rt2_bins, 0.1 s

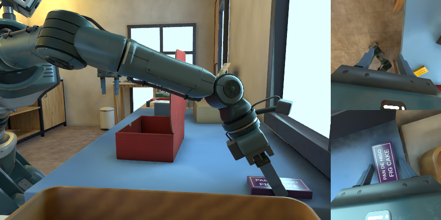R 551 -637 19, 42 -27 -87, -52 -85 1, 70. L 388 255 125, -1 1 -100, 70 -72 -2, 64. Base. Camera 172 -997 250, 37 91 -17, 93 -38 -1

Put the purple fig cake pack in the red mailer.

0 128 128 128 128 128 128 102 128 128 128 128 128 128 107 128 128 128
